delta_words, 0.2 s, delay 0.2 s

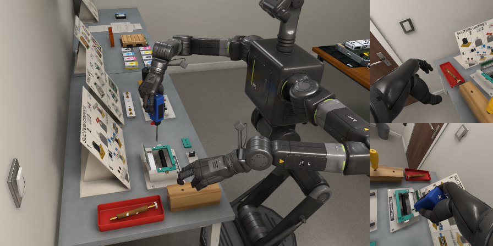R -108 688 1140, 2 100 -1, -46 0 -89, 33, tips 30 22 124, 22 72 126, 5 68 125, -10 44 56, -22 42 51. L 46 696 745, -28 90 34, 95 21 24, 76, tips 15 -1 124, 23 -92 125, 6 -93 125, -10 -40 66, -21 -39 59. Base. Camera 964, 1 55 83, 100 -2 0

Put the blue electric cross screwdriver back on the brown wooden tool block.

R right 36 up 4 near 91 tipaway 1 ccw 16 tipright 1 close 14t492537486i499477493m500484492r500499500l501500500 L right 9 up 3 near 24 tipaway 1 open 1t500500500i500501500m500500500r500500500l501500500 B500500500
